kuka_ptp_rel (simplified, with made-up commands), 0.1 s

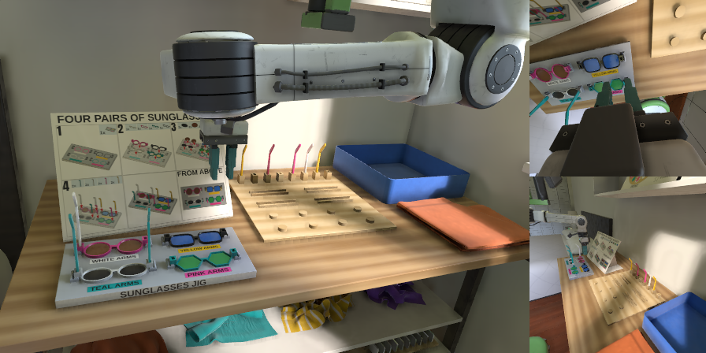R joints -102 86 97 106 -84 -85 -12, 616 315 189, 0 0 -100, 13 -99 0, 25. Torso joints 459. Base. Camera -172 419 508, 90 -23 -37, -21 -97 9

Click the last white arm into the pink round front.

PTP_REL {A1 2.78, A2 0.01, A3 0.23, A4 0.95, A5 0.15, A6 0.12, A7 -3.75}
